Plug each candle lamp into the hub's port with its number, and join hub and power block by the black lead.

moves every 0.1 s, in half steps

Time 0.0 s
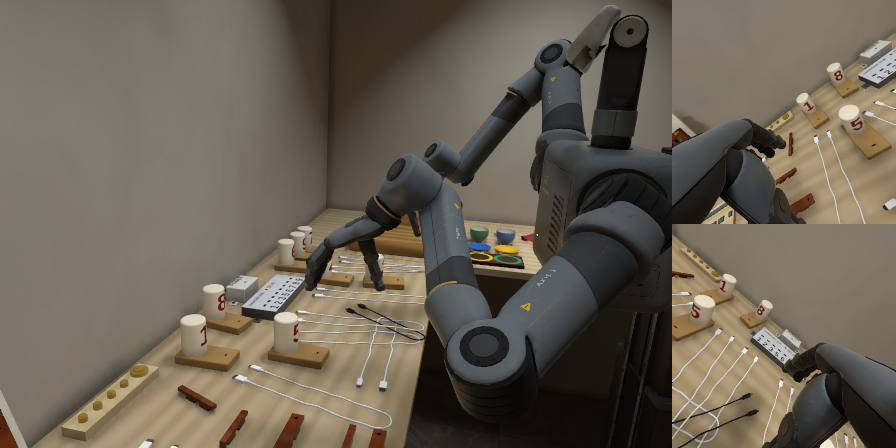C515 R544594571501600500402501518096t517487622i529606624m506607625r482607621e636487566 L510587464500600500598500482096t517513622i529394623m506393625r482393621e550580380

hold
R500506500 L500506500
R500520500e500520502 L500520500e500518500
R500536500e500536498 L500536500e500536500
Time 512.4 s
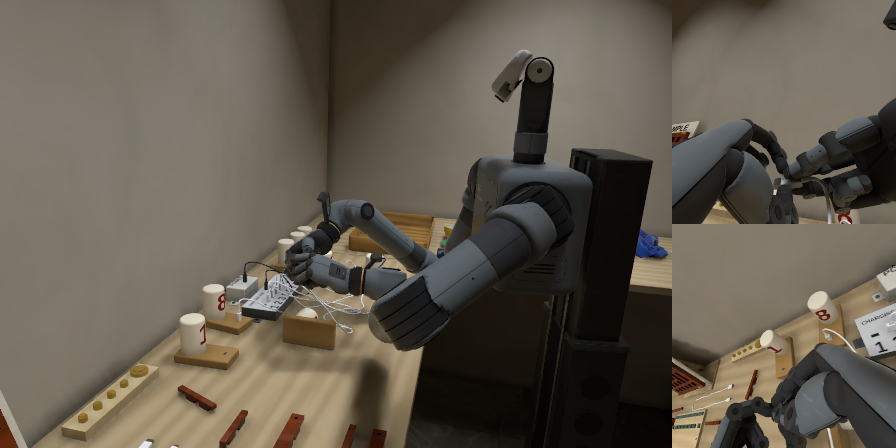C515 R484607529494529405417552521000t517540623i524552625m506556624r487540561e585627586 L482609525423547543562569537005t517470608i525442608m506455563r486457556e534585426

Rr500500497 Lt500502500i500498500
Lt500503500i500497500
Lt500505500i501492500m500501502r500501502
Rm500488494r500501498 Lt500503500i501491501m500501506r500501505
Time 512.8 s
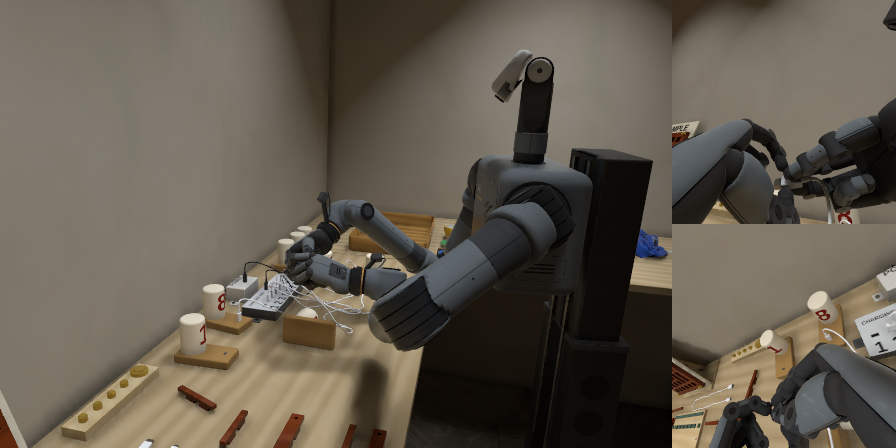C515 R484607529494529405417552521000t517540623i524552624m506556624r487540558e585627586 L482609525423547543562569537012t517474608i525437608m506455564r487458557e534585426

Lt500501500i501492501m500502507r500503506
Lt500499500i500497501m500501507r500502506
Rt503522491r500502499 L502500500i500501500m500500506r500501505
L508496492r500500504
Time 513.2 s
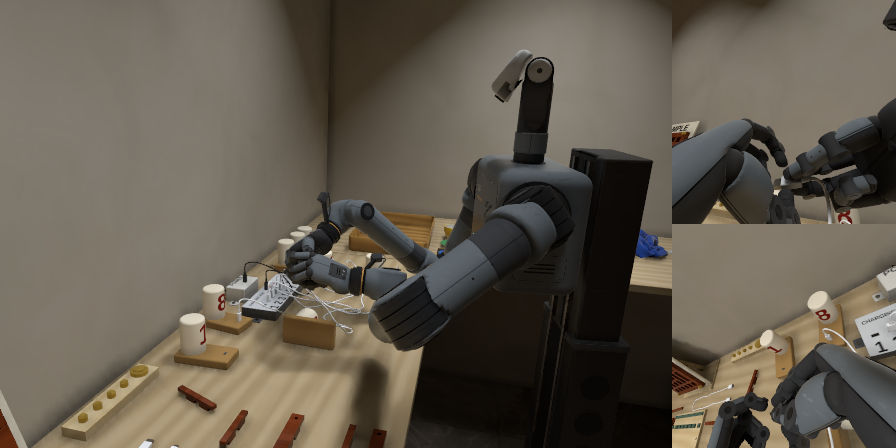C515 R484607529494529405417552521000t517540623i524552624m506555624r486542556e585627586 L482609524423547543562569537013t517474608i526433609m506457573r487460565e534585426

L515492482
L521490477m500500501
L523490474m500500501
L515492484
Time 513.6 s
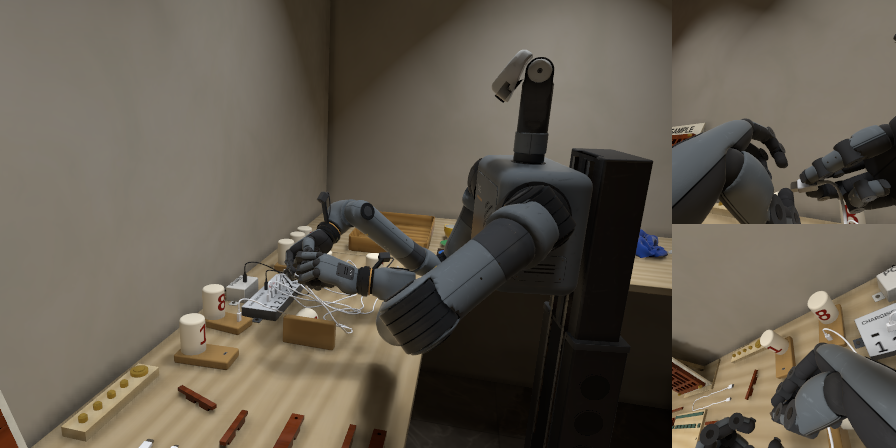C515 R484607529494529405417552521000t517540623i524552624m506555624r486543556e585627586 L486607520423547543562569537012t517474608i526433609m506457574r487460566e536584422

L505496495
hold
hold
R495502524507496503500 L502502489500502500500
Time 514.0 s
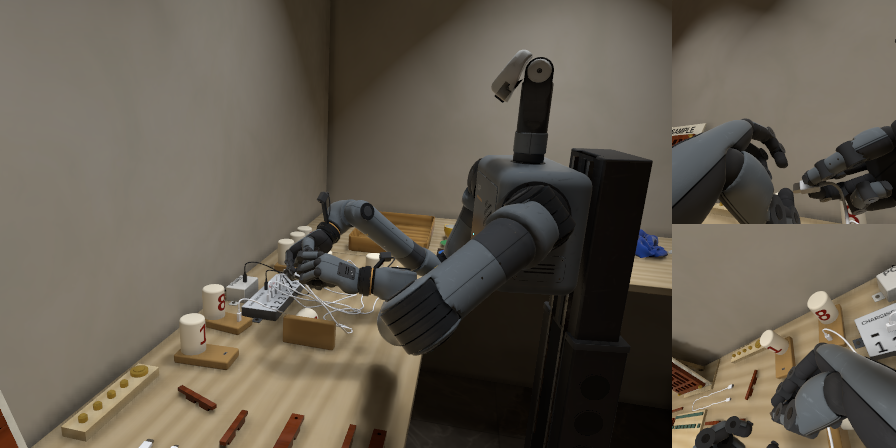C515 R484607530494530405417552521000t517540623i524552624m506555624r486543556e585627586 L486607519423547544562569537012t517474608i526433609m506456575r487460566e536583421

R490506549514492507500 L504502481500506500500
R487510569523486511500 L503502479500512500500
R485512579530484514500 L503502479500514500500e515468466
R482510586537480518500 L503502479500514500500e515464466
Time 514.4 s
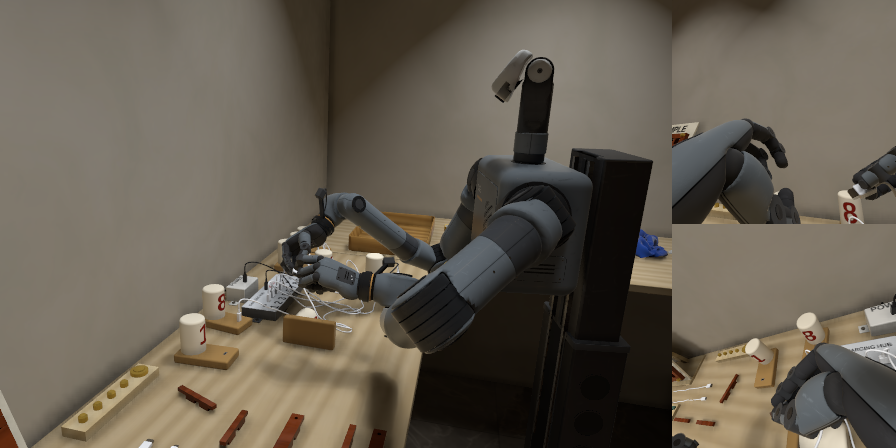C515 R481610543500544410412542521000t517540623i524552624m506555624r486543556e582623595 L487607515426547549565569532012t517474608i526433609m506456575r487460566e539579415

R484512584541478520500t503523490i499488495m500487493 L503502479500516500500
R485510581544476521500t503524489i499487495 L503502477500516502500
R485510579544476521500t503527487i499486494m500485492 L503502477500516500500
R486510575546476521500t504528486i499485493 L503502477500516500500
